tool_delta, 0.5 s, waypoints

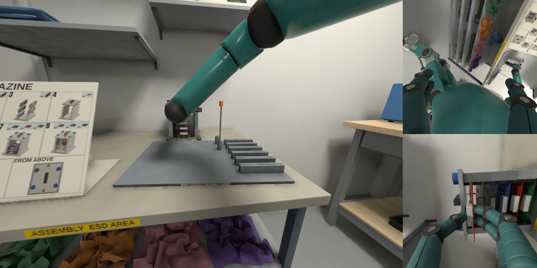R -89 54 640, -7 4 100, 0 100 -4, 6, tips 0 -11 145, 12 12 146, -12 12 146. L -242 144 -363, 21 58 79, -25 -75 62, 126, tips 0 75 145, 12 -74 147, -12 -74 147. Base. Head -46 16. Camera 229, 0 28 96, 100 0 0

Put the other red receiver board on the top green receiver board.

R500502488500500500517t500489501i500508500m500508500 L500500500 B500500500
